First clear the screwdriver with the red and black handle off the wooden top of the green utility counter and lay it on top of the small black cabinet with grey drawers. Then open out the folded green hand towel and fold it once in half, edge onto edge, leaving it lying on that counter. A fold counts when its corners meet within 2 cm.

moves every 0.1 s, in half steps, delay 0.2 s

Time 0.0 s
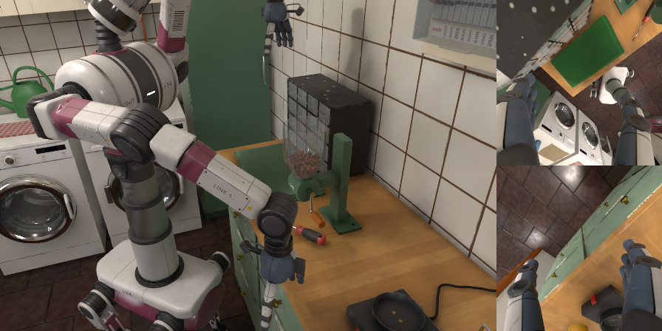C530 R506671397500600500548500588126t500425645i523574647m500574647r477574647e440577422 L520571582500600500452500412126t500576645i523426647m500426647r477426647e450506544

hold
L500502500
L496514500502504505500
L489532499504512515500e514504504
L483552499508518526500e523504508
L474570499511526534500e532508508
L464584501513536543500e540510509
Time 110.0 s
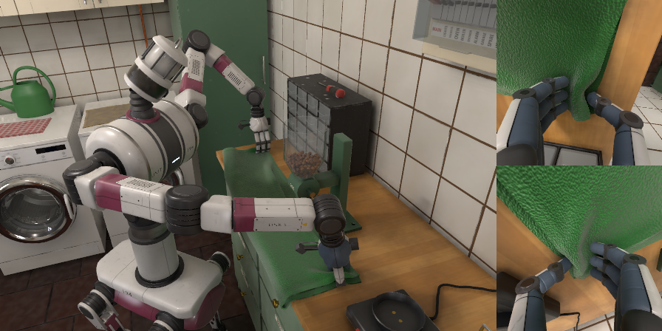C530 R548687428522596517508481598023t500482642i523524646m500523645r477522645e456625423 L503687618504599488474513596025t500519642i523476646m500476646r477476646e442577640

R502500505503500499500t500505499i500494499m500495500r500495500 L502500495498500499500t500494499i500506499m500506499r500506499
R500500504503500499500t500504500i500494500m500496500r500496500 L502500495t500495499i500506499m500506499r500506499
R501500503503500499500t500504500i500494500m500496500r500496500 Lt500496499i500505499m500505499r500505499
Rm500497500 Lt500498500i500504500m500504500r500504500
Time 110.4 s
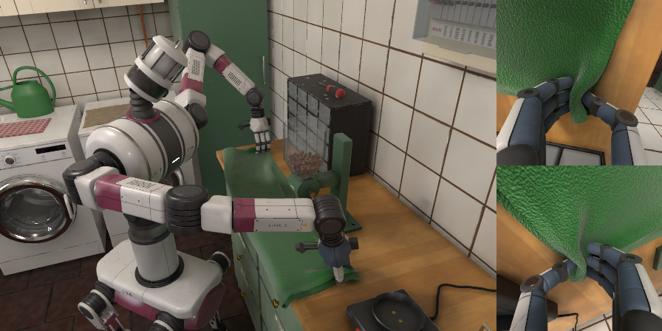C530 R548687429522596519508479597012t500488641i523519645m500517645r477516645e456626423 L503687617504599486474514595012t500512641i523483645m500482645r477483645e442578640

Rt500500501 Lt500501502i500502501m500502501r500502501
R500502500t500498502i500498500m500499501 Lt500503503i500500501m500500501r500500501
Rt500496502m500500501r500501501 Lt500503502
Rt500496502 Lm500501500
Rm500501500 Lt500502501
Rt500497501i500499500 Lt500503501
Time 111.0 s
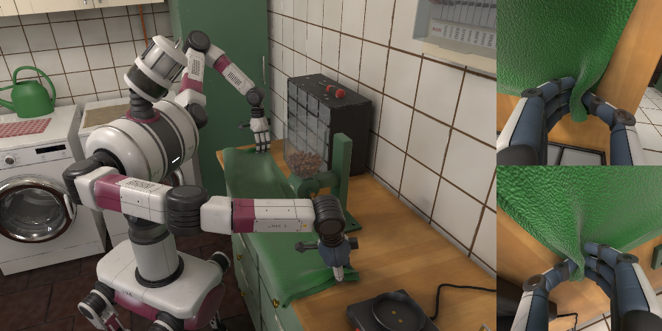C530 R548686430522595520508478597011t500487643i523517646m500515646r477515646e456626423 L503687617504599486474514595013t500514643i523485646m500483646r477484646e442578640

Rt500497501 Lm500500501
Rr500501500 Lt500503501
Rt500497502m500501501
Li500499501
Lt500502501r500499501
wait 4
L501502498
R502502501t500501499i500498500m500498499r500498500 L502502496t500498500i500502500m500502499r500502500
R501502503t500506498i500495499m500496499r500496499 Lt500494498i500504499m500504498r500504499
Rt500511496i500493498m500494498r500493498 L502502496t500489496i500506498m500506498r500507498
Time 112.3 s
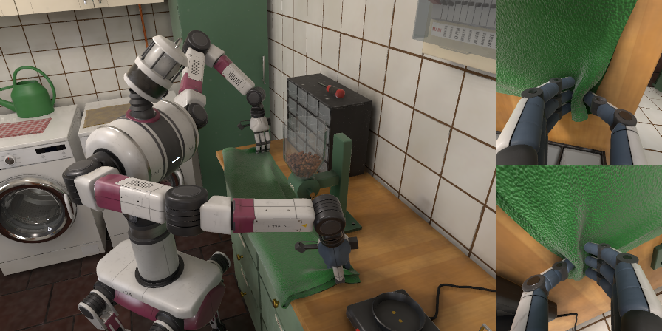C530 R548686430522595520508478597014t500485644i523517646m500517646r477516646e456626423 L503686617504599487474514595015t500516644i523485646m500483647r477484646e442578640

Rt500510496i500493498m500494498 Lt500489496i500506498m500506498
Rt500508497r500495499 Li500505498m500506498r500506498
Rt500506498i500493499m500495499 Lt500493498i500504499m500506499
R499498497 L500498500499500502500t500494498i500504499r500505499
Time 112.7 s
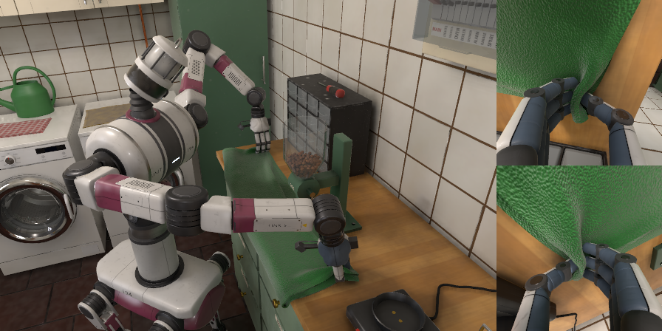C530 R548686430522595520508478597003t500492641i523514645m500513645r477510644e456626423 L503687616504599487474514595005t500509642i523489645m500486646r477488645e442577640

R491486496499500497500t500505498r500498500 L492484498498500505500
R481470493498502495500t500506498i500493498m500494498r500498500 L482468496498500510500t500494497i500504499m500507498
R475462493497502492500m500493498r500497499 L477460494498502510500t500494498m500507498r500504499
R477466494499500493500 L481462493498502510500m500508498
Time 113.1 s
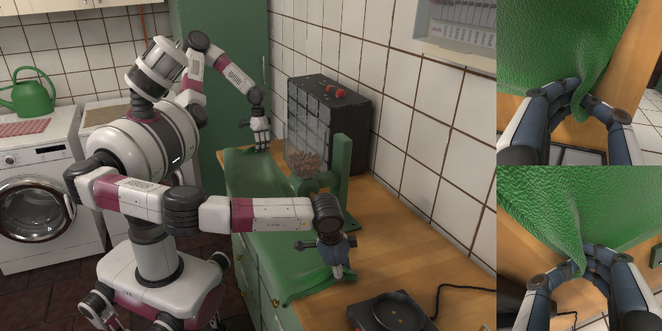C530 R546683429524595519508478597002t500493642i523509645m500513646r477508644e453623418 L501683616500599485473514595003t500507642i523492644m500486646r477491645e440577640

R487480499500500496500t500506498e481492474 L488478497i500502500r500504499
Rt500507497i500496499m500492498r500498500 Lt500493497
L500500500i500503500
Lt500492496i500503499m500509497r500504498
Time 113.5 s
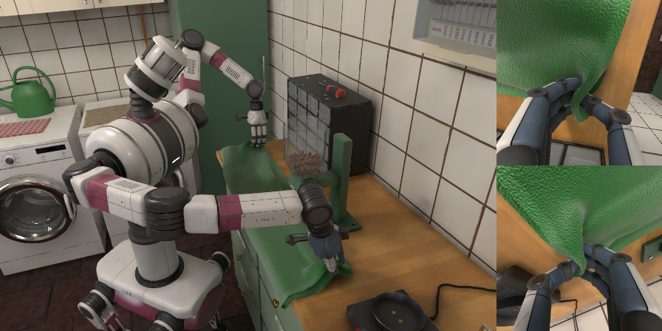C530 R543679429528594518508479597002t500494642i523508645m500513646r477506644e448619412 L498678615496599484473514595003t500507642i523493645m500487647r477492645e437576639

Rt500507497r500498500 Lt500492497
Lr500504499
Ri500496499m500491498
Rm500491497 Li500503499
Rt500508496 Lt500492496
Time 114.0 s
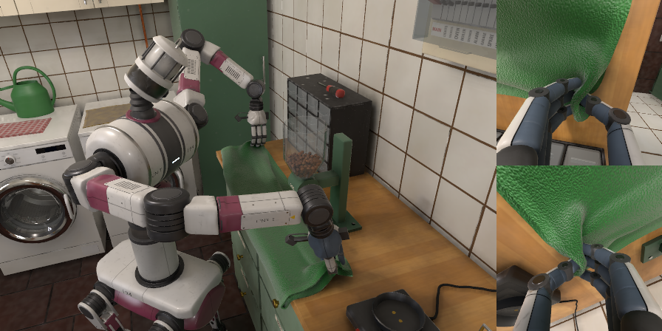C530 R543678429528594518508479597001t500494642i523507645m500513647r477505644e448619412 L498678615496599484473514595002t500507643i523494645m500486647r477493645e437576639

Rr500498499 Lm500510497r500504498
R496500498m500491497 L496500500499500502500
R483498494499500497500 L484498497493502506500
R467494489500500491500 L468496492486502511500
R451492486500500487500 L451494486480504515500
R439492483499500484500 L439494485474506519500
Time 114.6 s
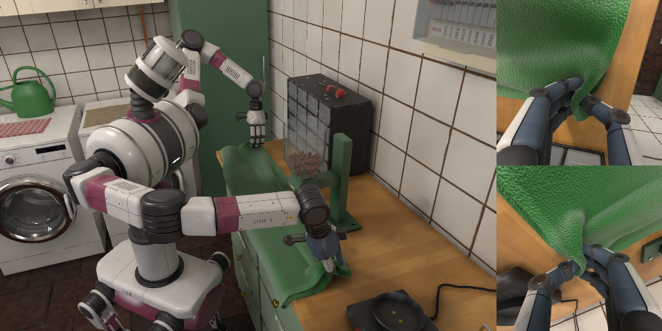C530 R540678428530594518507479598001t500494642i523507645m500513647r477504644e444618407 L495678614492598479474518595002t500507643i523495645m500487647r477493645e435577640

R433492483499502484500 L433494483471506520500
R431492482499500482500 L431494484470506522500
R431492482499500482500e413500445 L431494482468508521500e479514508
R431492482499500482500 L433494483468508521500
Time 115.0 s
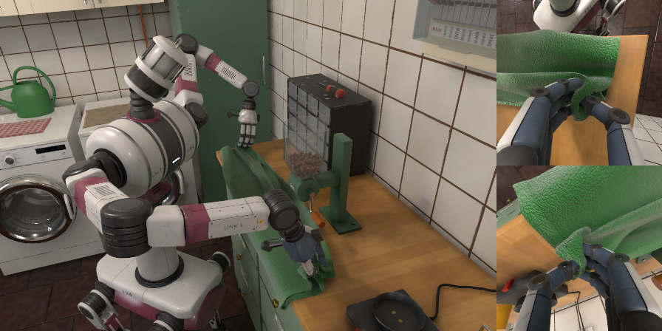C530 R527676424542589516505480598001t500494642i523506645m500513647r477504644e427614393 L481676610478589461474533591002t500506643i523495644m500486647r477494645e428581642

R433494483501498483500 L433494483468508518500t500492496
R436494482501498483500 L432496484467508515500
R434496481500498485500 L431498484466508513500
R434496481500498485500 L430498481466506511500
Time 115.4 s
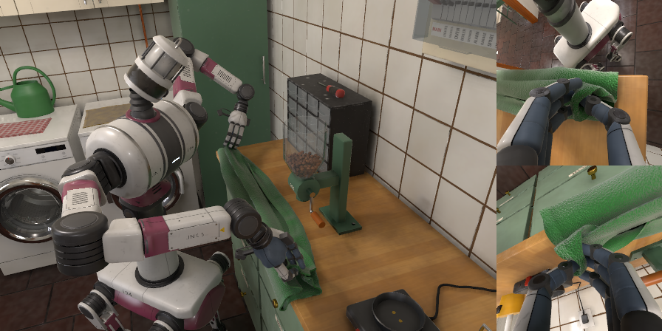C530 R513674421554583516502479598001t500494642i523506645m500513647r477504644e408615384 L466675606465574443474551582002t500506642i523495644m500486647r477494645e422585643

R431498482499498482500 L427500482464504508500e468514498
R430502481499500482500 L425502481463500503500e502476486
R434506481500500485500m500490497 L427504482468496498500e531448477
R444506483501500487500 L435504483473492496500e528458482
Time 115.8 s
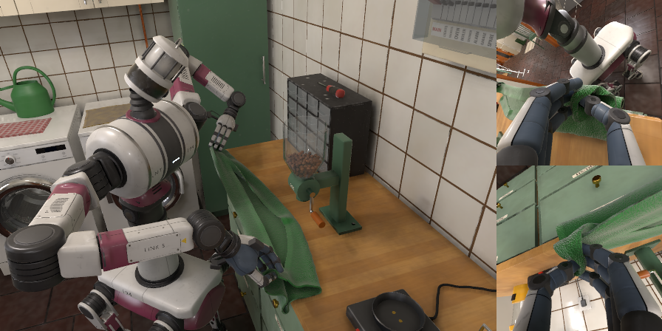C530 R499674417564575516499480598001t500494642i523506645m500513647r477503644e388619379 L451674602460555426473569567002t500506642i523496644m500486648r477494645e418586643

R457504487501500489500 L450504488478494494500e512484492
R471500491502500492500 L467504496485496495500e503498499
R486502496 L486502498
R496502498500500500500 L496500498
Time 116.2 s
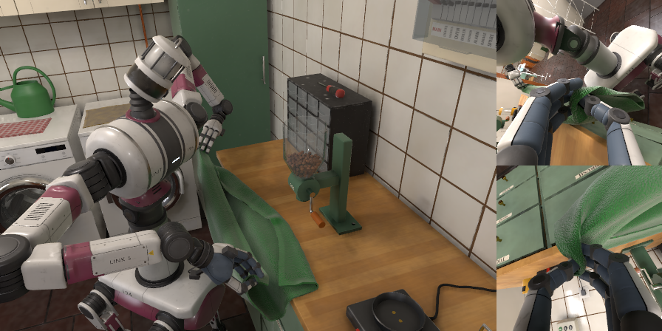C530 R489674414570569517497479598001t500494642i523506645m500513647r477503644e374623379 L440675599465543416472580553001t500505642i523496644m500486648r477494645e421581640

hold
hold
R500500500
Ri500496498
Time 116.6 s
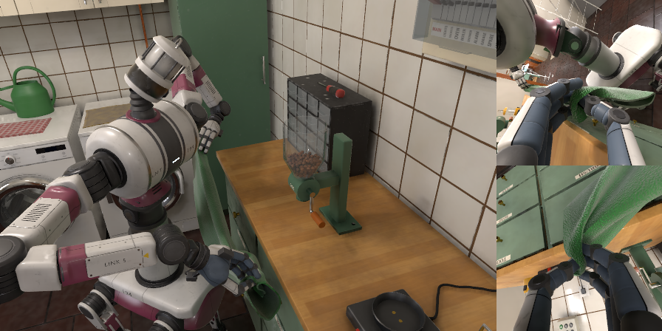C530 R489674414570569517497479598001t500494642i523507646m500513647r477503644e373623379 L439675599466542416472581552001t500505642i523496644m500486648r477494645e421581640

hold
hold
hold
hold
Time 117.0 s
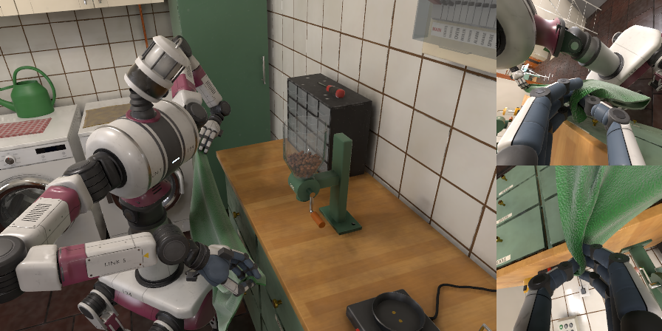C530 R489675414570569517497479598001t500494642i523506645m500513647r477503644e373623379 L439675599465542416472580552001t500505642i523496644m500486648r477494645e421581640

hold
hold
hold
hold
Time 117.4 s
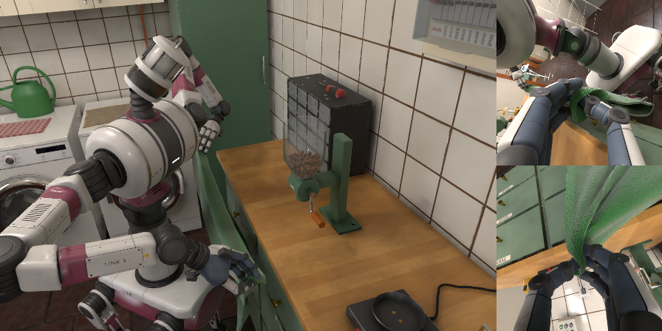C530 R489675414570569517497479598001t500494642i523506645m500513647r477503644e373623379 L439675599465542416472580552001t500505642i523496644m500486648r477494645e421581640

hold
hold
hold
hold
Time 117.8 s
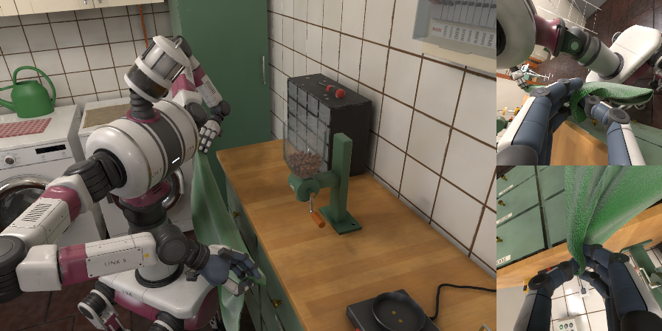C530 R489675414570569517497479598001t500494642i523506645m500513647r477503644e373623379 L439675599465542416472580552001t500505642i523496644m500486648r477494645e421581640

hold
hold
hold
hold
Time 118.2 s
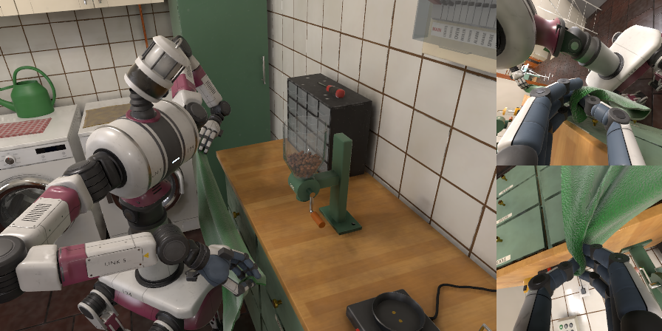C530 R489675414570569517497479598001t500494642i523506645m500513647r477503644e373623379 L439675599465542416472580552001t500505642i523496644m500486648r477494645e421581640

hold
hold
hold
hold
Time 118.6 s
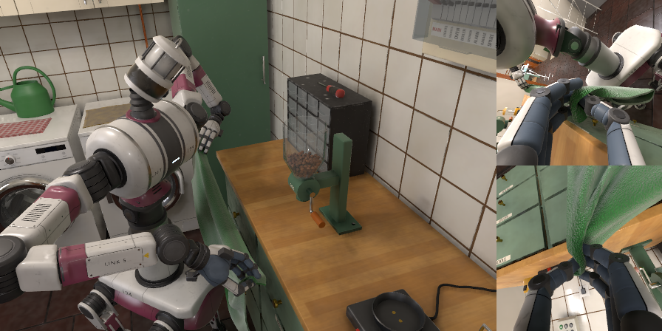C530 R489675414570569517497479598001t500494642i523506645m500513647r477503644e373623379 L439675599465542416472580552001t500505642i523496644m500486648r477494645e421581640

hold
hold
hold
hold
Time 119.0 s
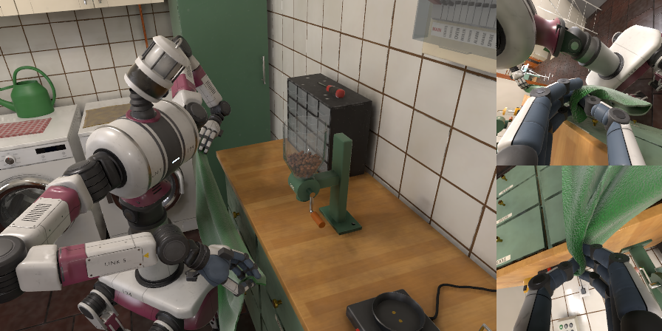C530 R489675414570569517497479598001t500494642i523506645m500513647r477503644e373623379 L439675599465542416472580552001t500505642i523496644m500486648r477494645e421581640

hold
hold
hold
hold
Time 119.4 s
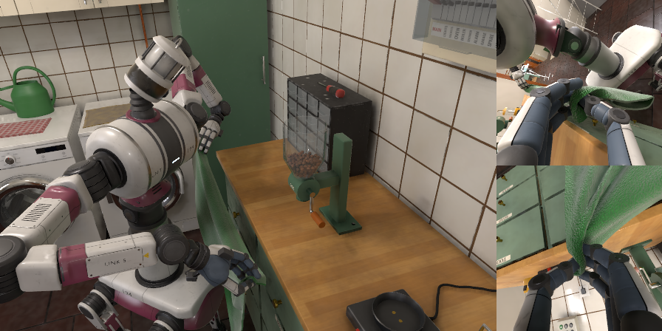C530 R489675414570569517497479598001t500494642i523506645m500513647r477503644e373623379 L439675599465542416472580552001t500505642i523496644m500486648r477494645e421581640

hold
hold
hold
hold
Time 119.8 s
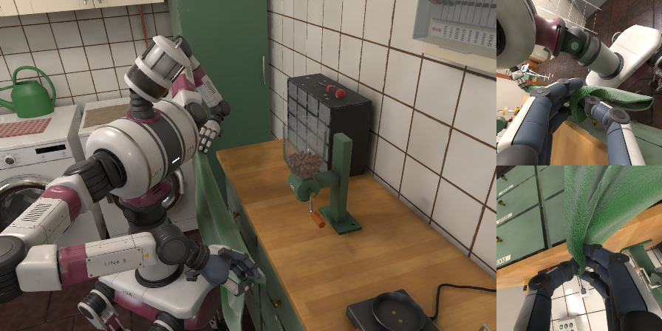C530 R489675414570569517497479598001t500494642i523506645m500513647r477503644e373623379 L439675599465542416472580552001t500505642i523496644m500486648r477494645e421581640

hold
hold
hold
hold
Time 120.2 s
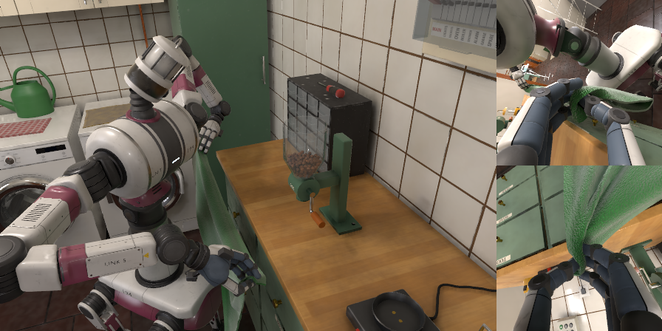C530 R489675414570569517497479598001t500494642i523506645m500513647r477503644e373623379 L439675599465542416472580552001t500505642i523496644m500486648r477494645e421581640

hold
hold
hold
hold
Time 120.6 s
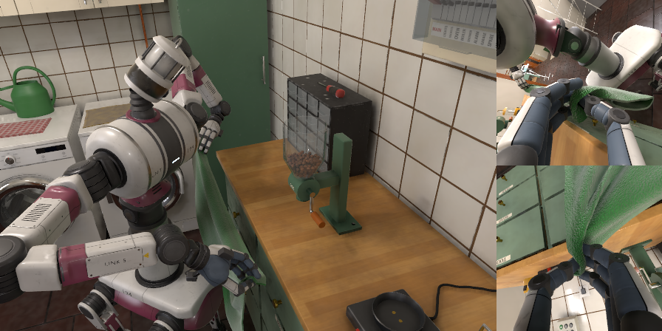C530 R489675414570569517497479598001t500494642i523506645m500513647r477503644e373623379 L439675599465542416472580552001t500505642i523496644m500486648r477494645e421581640

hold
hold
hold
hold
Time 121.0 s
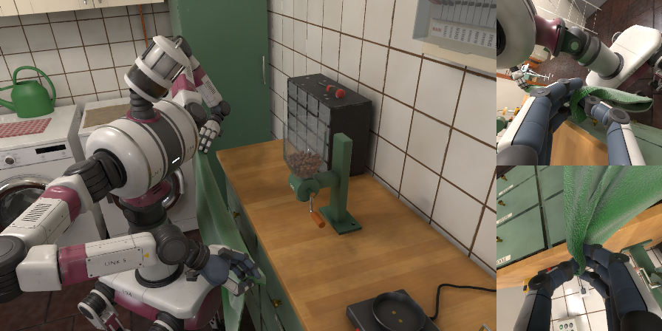C530 R489675414570569517497479598001t500494642i523506645m500513647r477503644e373623379 L439675599465542416472580552001t500505642i523496644m500486648r477494645e421581640

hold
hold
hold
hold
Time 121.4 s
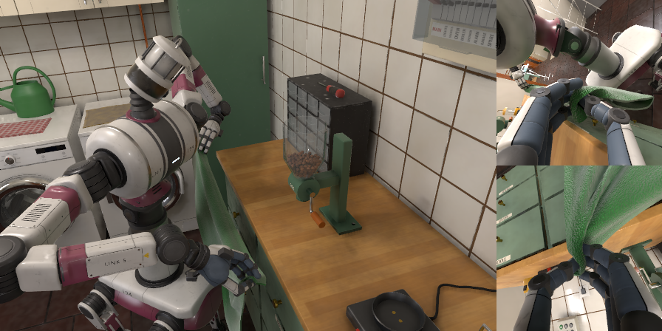C530 R489675414570569517497479598001t500494642i523506645m500513647r477503644e373623379 L439675599465542416472580552001t500505642i523496644m500486648r477494645e421581640

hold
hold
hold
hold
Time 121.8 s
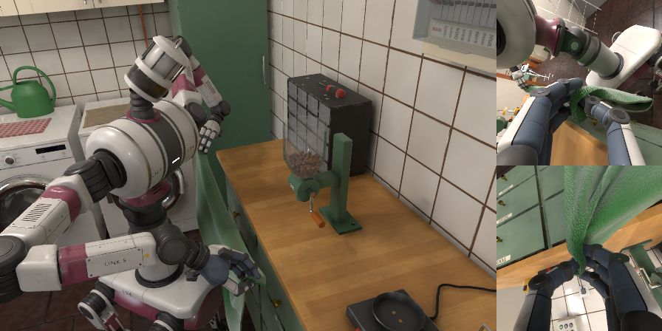C530 R489675414570569517497479598001t500494642i523506645m500513647r477503644e373623379 L439675599465542416472580552001t500505642i523496644m500486648r477494645e421581640

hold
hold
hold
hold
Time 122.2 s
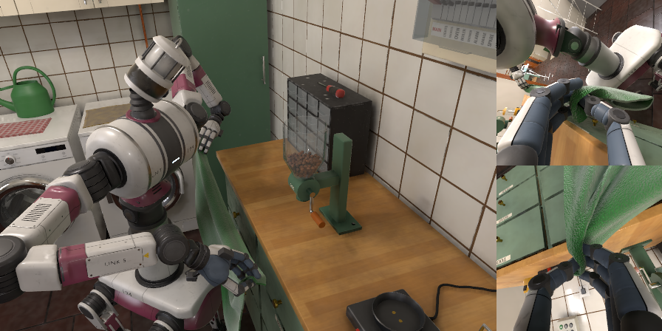C530 R489675414570569517497479598001t500494642i523506645m500513647r477503644e373623379 L439675599465542416472580552001t500505642i523496644m500486648r477494645e421581640

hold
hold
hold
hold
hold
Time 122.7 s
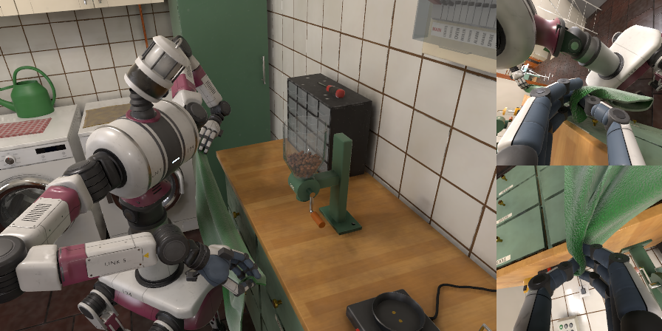C530 R489675414570569517497479598001t500494642i523506645m500513647r477503644e373623379 L439675599465542416472580552001t500505642i523496644m500486648r477494645e421581640

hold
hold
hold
R515500505498500504500 L515500505506502501500e528486497
R532500508499502506500 L533498511514504502500e552472491
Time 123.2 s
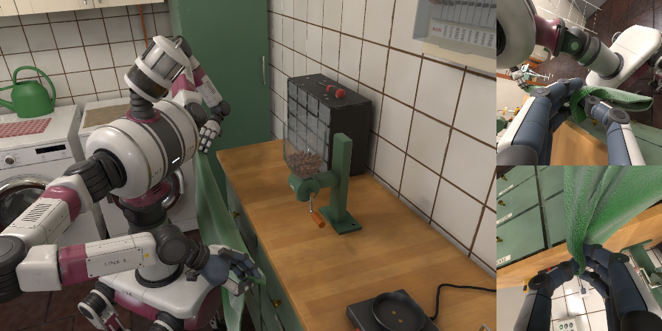C530 R489675414570569517497479598001t500494642i523506645m500513647r477503644e373623379 L439675599465542416472580552001t500505642i523496644m500486648r477494645e421581640

R546502510500502509500 L548498515521506503500e553472489
R550500512500502509500 L554498516524506505500
R552498515499502511500 L553498518525506503500
R555500514499502511500e573490509 L555500519526504501500
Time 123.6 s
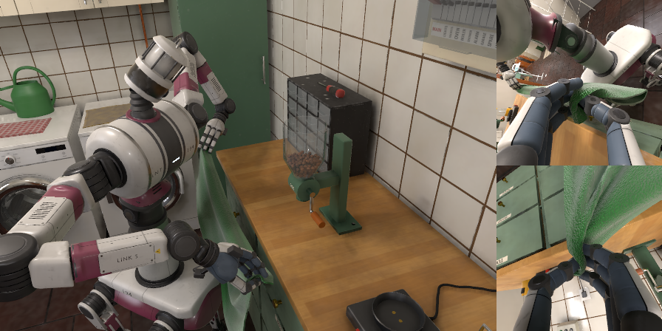C530 R496675416567573516499479598001t500494642i523506645m500513647r477503644e385620379 L447675601462551423473573562002t500505642i523496644m500486648r477494645e431576638

R556504512499500511500 L556502517528500497500
R554504512499500511500 L553502513527498495500r500503499e509488489
R553502513499502511500 L551502514525496494500e503490488
R553502513499502511500 L552502517526494492500e508486488
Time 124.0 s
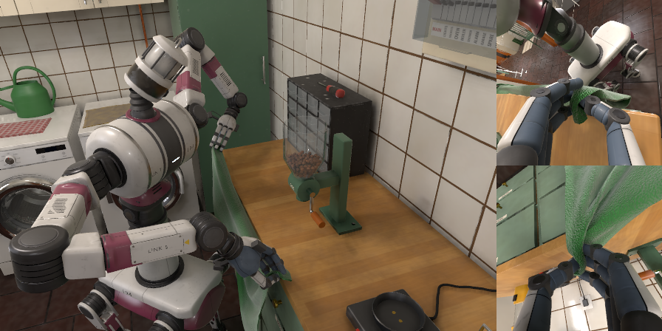C530 R507676418561578516502479598001t500494642i523506645m500513647r477503644e400618382 L458675605460565435474560576002t500506642i523496644m500486648r477494645e436572636

R553504513499502511500 L552504515526494492500e514482484
R553504513499502511500 L551504514525494489500e516482483
R551506513499502511500 L549504514525494489500
R551504513499502511500 L549504514524494491500i500501500
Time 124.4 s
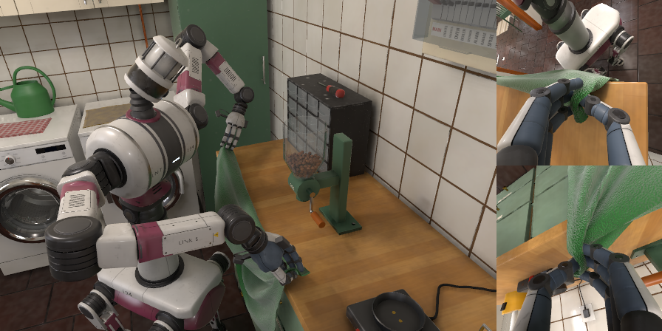C530 R518677421554583515505479598001t500494642i523506645m500513647r477503644e415616386 L469677608466578447474546585002t500506642i523496644m500486648r477495645e439569633

R547506513500502509500 L547504513522496490500
R548506511498502508500 L547506513522496490500
R550506512498502508500 L547506513522496490500e515492491
R550506512498502508500 L547506513520496489500e509500500
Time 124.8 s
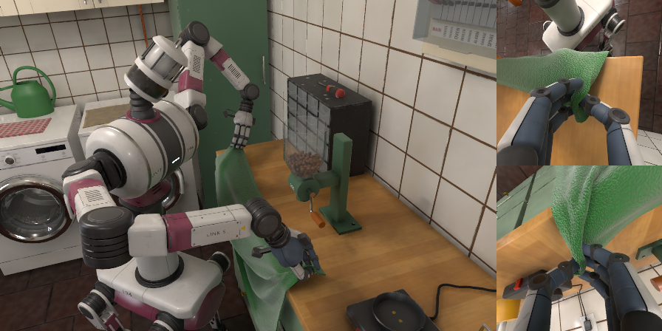C530 R529678424548587515508479598001t500494642i523506645m500513647r477503644e427616393 L480678611473588460474533591001t500505642i523496644m500487647r477495645e444566630

R548506511498502508500 L547506513520496489500e507504503
R546506510498502508500 L545506512522496490500e509504504
R542506510499502506500 L540504509519498491500e508506506
R533504509500500504500 L532504508515498491500e506506507
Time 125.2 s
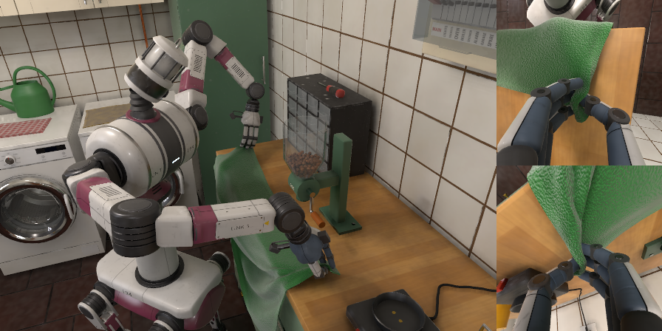C530 R539679426542590514510481598001t500494642i523507645m500513647r477503644e439618402 L490679614481595474473520594001t500505642i523496644m500487647r477495645e447567630

R518502504499500502500 L517502506e502504505
R506502501 L505500502t500492497e499502502
Le498500499
Lm500510496
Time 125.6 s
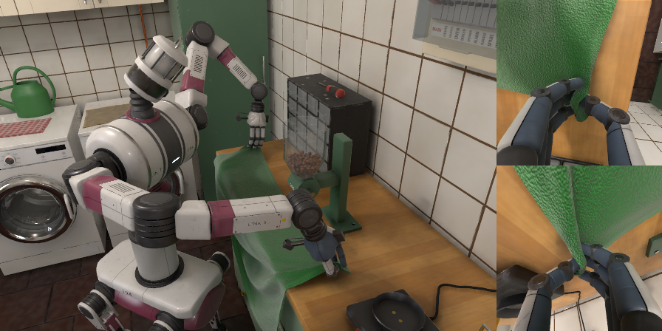C530 R544680428539591514511481597001t500494642i523507645m500513647r477503644e444619407 L495680615485597482473513595001t500505642i523497644m500487647r477495645e447568631

Lm500511496r500504499
Lt500492496i500502499
hold
hold
